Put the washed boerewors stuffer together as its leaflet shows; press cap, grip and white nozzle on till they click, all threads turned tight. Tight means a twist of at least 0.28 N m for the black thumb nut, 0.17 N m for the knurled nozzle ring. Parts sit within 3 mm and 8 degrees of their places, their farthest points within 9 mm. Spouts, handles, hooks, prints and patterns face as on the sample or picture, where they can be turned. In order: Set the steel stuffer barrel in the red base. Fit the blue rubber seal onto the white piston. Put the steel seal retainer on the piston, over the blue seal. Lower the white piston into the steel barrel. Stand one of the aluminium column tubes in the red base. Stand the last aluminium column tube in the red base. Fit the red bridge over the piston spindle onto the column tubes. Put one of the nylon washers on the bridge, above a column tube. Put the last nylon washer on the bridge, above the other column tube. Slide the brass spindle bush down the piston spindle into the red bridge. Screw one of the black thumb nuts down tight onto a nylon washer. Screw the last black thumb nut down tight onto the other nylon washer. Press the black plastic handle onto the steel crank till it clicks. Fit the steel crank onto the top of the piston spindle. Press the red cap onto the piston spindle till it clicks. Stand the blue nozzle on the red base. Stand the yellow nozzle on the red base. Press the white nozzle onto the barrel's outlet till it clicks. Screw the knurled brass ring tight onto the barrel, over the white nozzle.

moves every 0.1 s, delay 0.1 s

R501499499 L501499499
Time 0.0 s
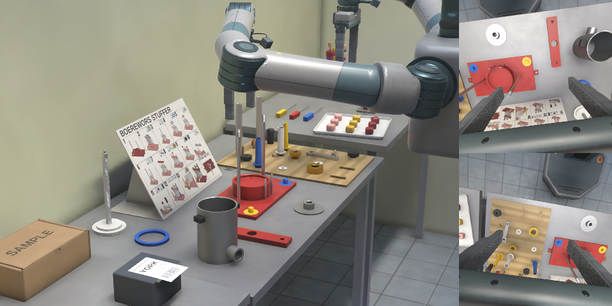C519 R594632839500600500457500410128e661580888 L508646752500600500457500410128e509595669

L501495499
L501489498500499500500
L500481495500497500500e503486497
L498476491500496500500e505478493
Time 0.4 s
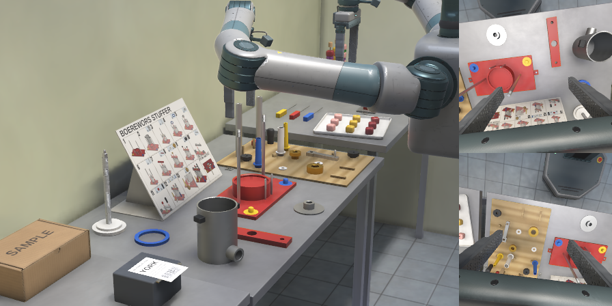C519 R594632839500600500457500410128e661580888 L508644752500600500457500410128e509594669

L496481482500494500500e506479484
L494492472500493500500
L490508459500492500500
R500499498 L487521449500491500500
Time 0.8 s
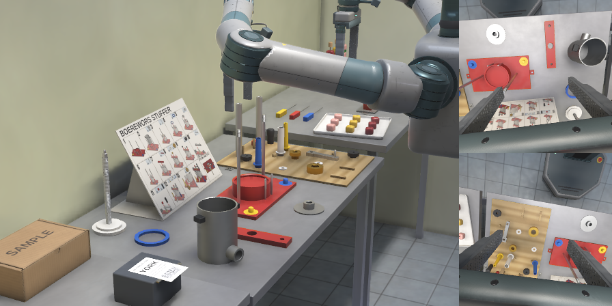C519 R594632839500600500457500410128e661580888 L506639746500600500464500407128e510588664

L485529442500491500500
L485533439500490500500
L485533439500490500500e515521442
L485534438500490500500
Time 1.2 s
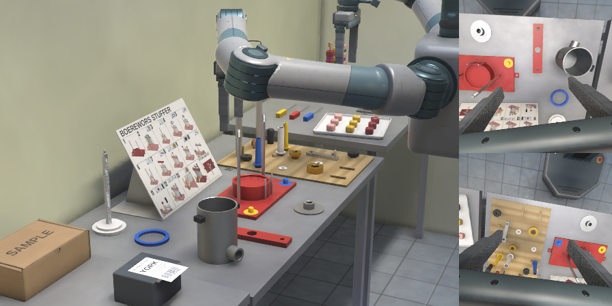C519 R594632839500600500457500410128e661580888 L501649728500600500474500403128e513594647

L485534439500490500500
L485535439500490500500
L486539443500490500500
L487545449500490501500
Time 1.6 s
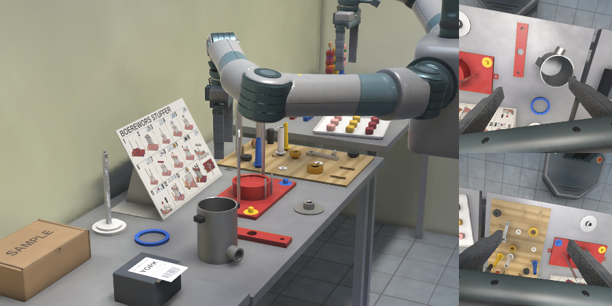C519 R594632838500600500457500410128e661580888 L496660708500600501485501401128e519601629

L490551460499490500500
L494555472499491500500
L497548484500493500500
L499537493500495501500
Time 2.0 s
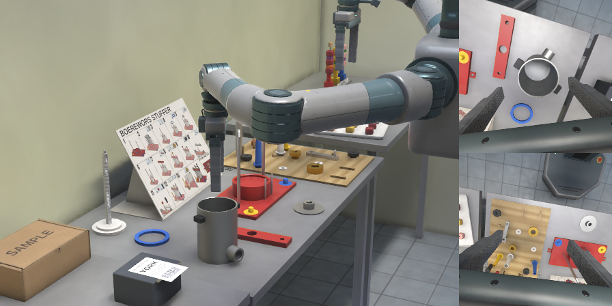C519 R594632838500600500457500410128e661580888 L492677695501600500496500400128e525609617

L500522497
hold
L501503500
hold
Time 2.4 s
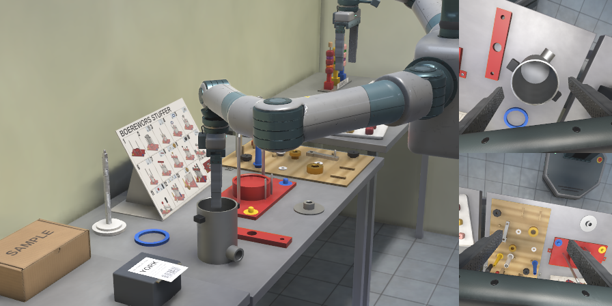C519 R594632838500600500457500410128e661580888 L492685694500600500500500400128e526613616

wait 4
L502498500
hold
hold
hold
L501504500
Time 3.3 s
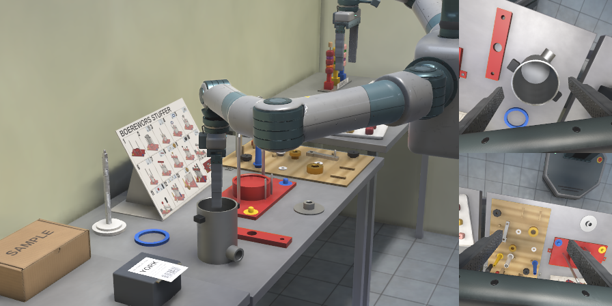C519 R594632838500600500457500410128e661580888 L492685694500600500499500400128e526613616

L501511500
L501521499
L501529499
L500531499
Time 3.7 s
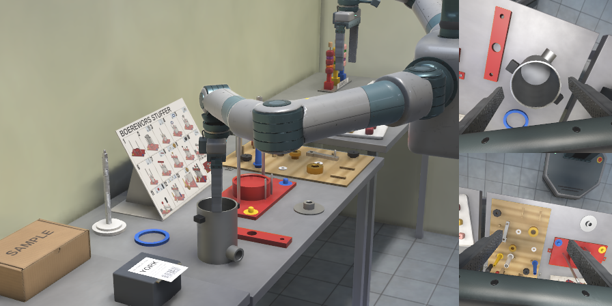C519 R594632838500600500457500410128e661580888 L492690694500600500499500400128e526615616

L500528500500501500500
L500521500
L501515500
hold
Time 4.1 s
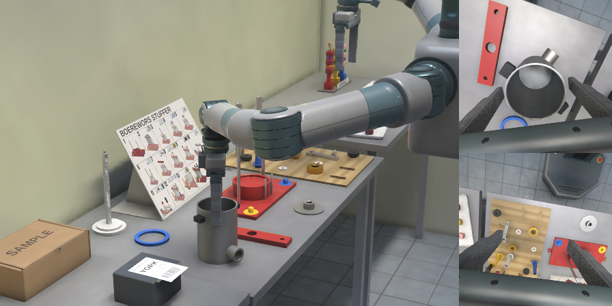C519 R594632838500600500457500410128e661580888 L492699694500600500499500400128e526618617

hold
hold
L501500500500500500460
L501500500500500500460
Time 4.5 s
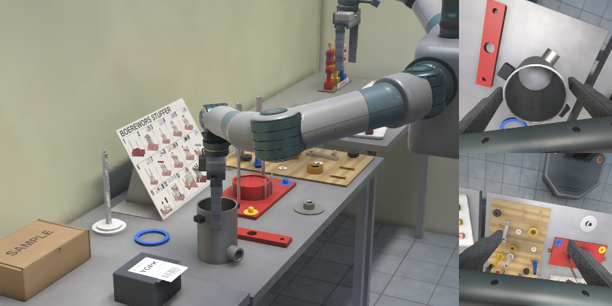C519 R594632838500600500457500410128e661580888 L492700694500600500499500400128e526619617

L501499500500500500460
L501499499500500500490
L501499499500500500490
L501499499500500500490
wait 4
L501493500500499500500
L501484500
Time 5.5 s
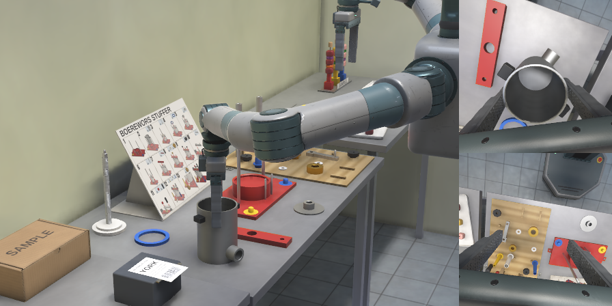C519 R594632838500600500457500410128e661580888 L492700694500600500498500400104e526619617

L501467501500498500500
L501450502500498500500
L503434505500497500500e497475502
L504427510500497501500e495473507
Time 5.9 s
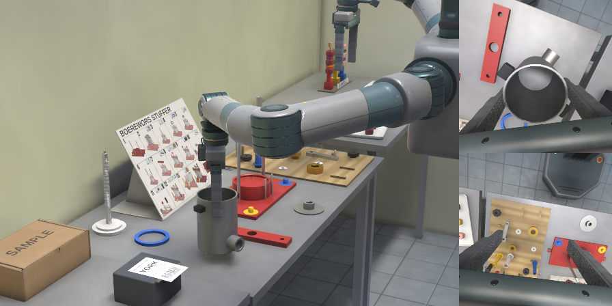C519 R593632838500600500457500410128e661580888 L492691694501600500501500400104e526617617

L505426517500497501500e492473512
L506429524500497501500e488473520
L508433532500496500500e485474526
L510436539501496500500e483472533
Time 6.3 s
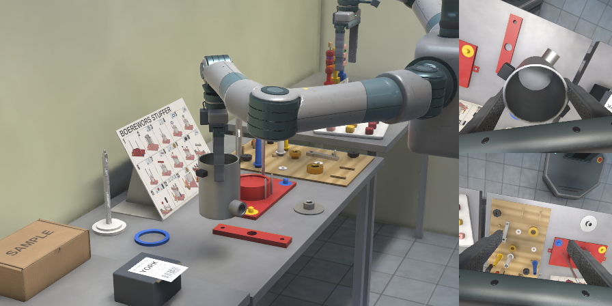C519 R594632838500600500457500410128e661580888 L493668700501600499505499400104e524608620

L513442546501495501500e481472541
L515449552500496501500e480473547
L516456557500496501500e480474553
L516462561500496500500e481476558
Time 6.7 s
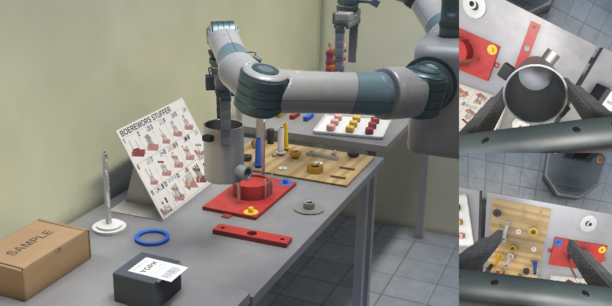C519 R593632838500600500457500410128e661580888 L497650715501600500510500400104e518599632

L517467563500496500500e484476560
L517470565500496501500e487477561
L518472565500496501500e490478563
L518472565501496501500e493480565
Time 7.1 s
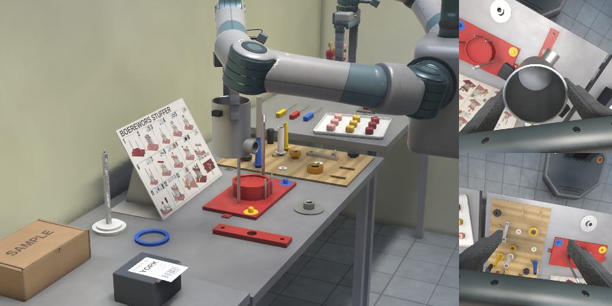C519 R593632839500600500457500410128e661580888 L502641736500600499515499401104e512591651

L518473565501496500500e496481567
L518473565501496500500e500480566
L518473565500496500500e504480567
L518473565500496500500e508480568
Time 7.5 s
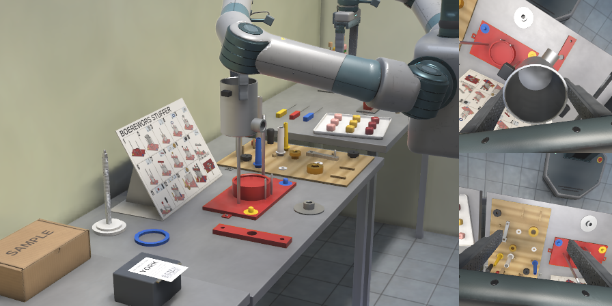C519 R594632839500600500457500410128e661580888 L507633758501600500520500402104e510585672

L518474565500496500500e514475566
L517475564501496501500e519471564
L516480559501496501500e521475559
L515488553501496501500e519485554
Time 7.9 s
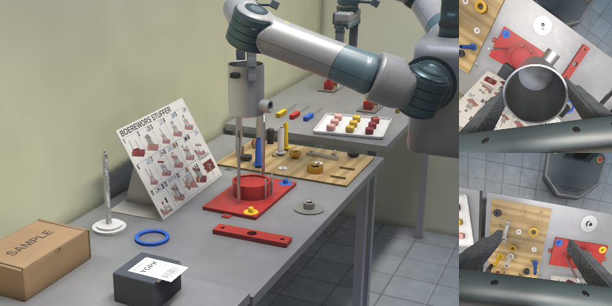C519 R594632839500600500457500410128e661580888 L513625780501600500524499403104e514577694

L512503542500496501500e513499544
L509519531500496500500e506510533
L505536518500497500500e499519519
L503548508500498500500
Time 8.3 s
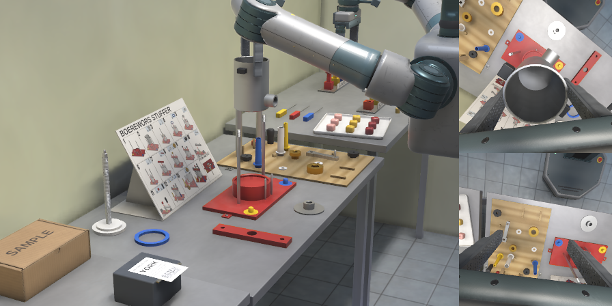C519 R594632839500600500457500410128e661580888 L517628795500600500529500404104e519574709

L502554502
L501555499500499500500
L502555498
L502555498
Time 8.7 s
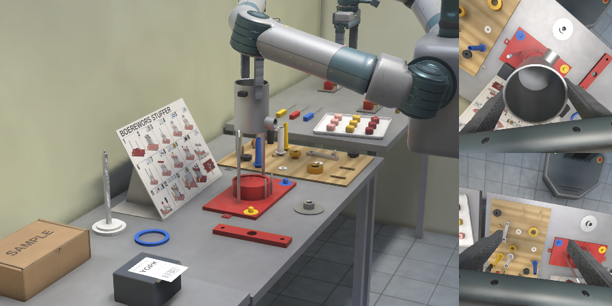C519 R594632839500600500457500410128e661580888 L517647796500600500530500405104e516583711

L502555498
L501554498
L501553498
L501549498e497530503
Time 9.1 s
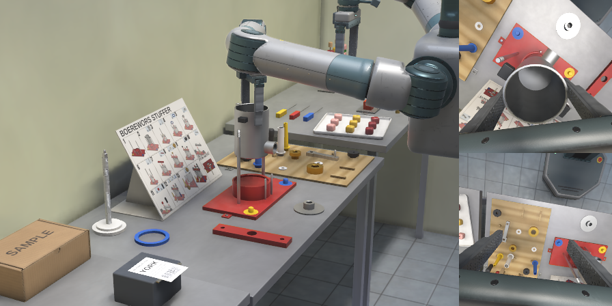C519 R594632839500600500457500410128e661580888 L517666796500600500531500405104e514594711

L501539498e498525502
L501527498e499518502
L501513498e500510503
Le501503504
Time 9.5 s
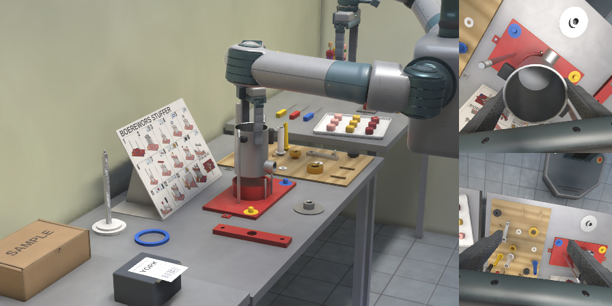C519 R594632839500600500457500410128e661580888 L517680796500600500531500405104e513603711

hold
hold
hold
hold
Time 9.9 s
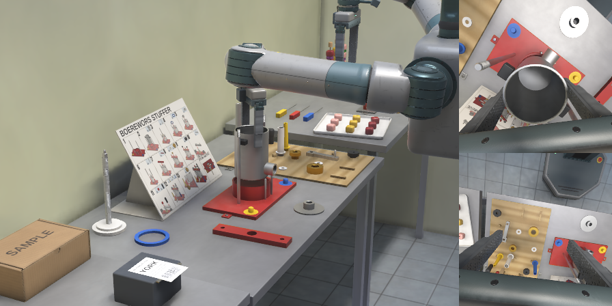C519 R594632839500600500457500410128e661580887 L517681796500600500531500405104e513604712

hold
L501496498
L501496497
hold
L501496497
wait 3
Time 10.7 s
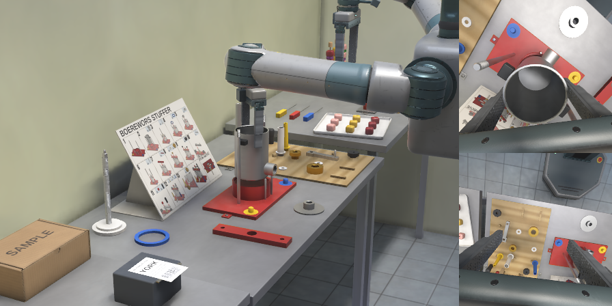C519 R594632839500600500457500410128e661580887 L517681796500600500531500405104e513604711

L501497498
L501498498
L501500499
L500501499
L500502499
L500502499
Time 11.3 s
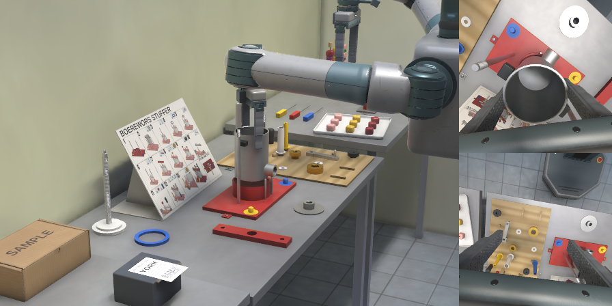C519 R594632839500600500457500410128e661580888 L517682796500600500531500405104e513604711

L501502499
L501503498
L501503498
L500503498
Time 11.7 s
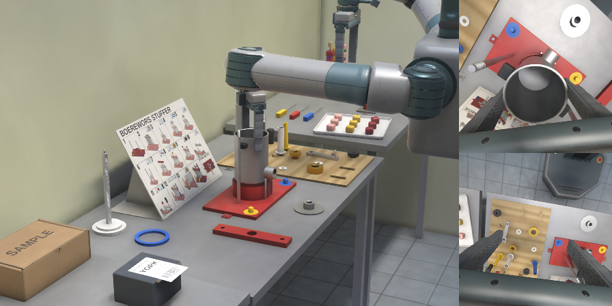C519 R594632839500600500457500410128e661580888 L517684796500600500531500405104e512605711

L500502499
L500501499
L501501499
hold
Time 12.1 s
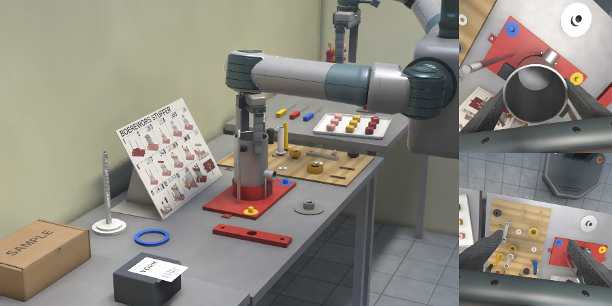C519 R594632839500600500457500410128e661580888 L517687796500600500531500405104e512607711

L501499498
hold
hold
hold
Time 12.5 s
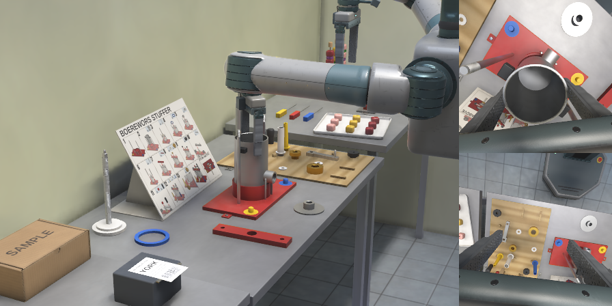C519 R594632839500600500457500410128e661580888 L517688796500600500531500405104e512607711

L501498499500500500516
hold
hold
hold
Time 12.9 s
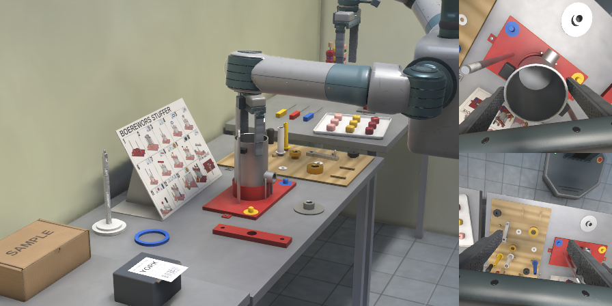C519 R594632839500600500457500410128e661580888 L517687796500600500531500405120e512607712

hold
hold
hold
L501493498
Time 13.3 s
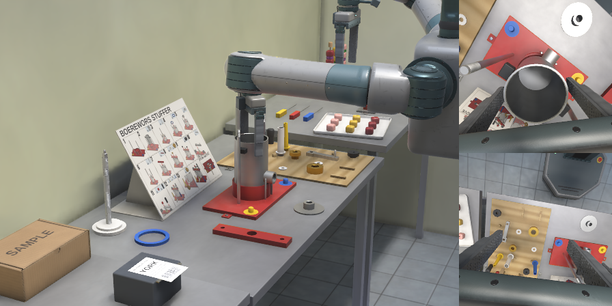C519 R594632839500600500457500410128e661580887 L517687796500600500531500405120e512607712

L500485498500500501500
L499470498500500503500
L498457496499500504500
L493446491498500506500
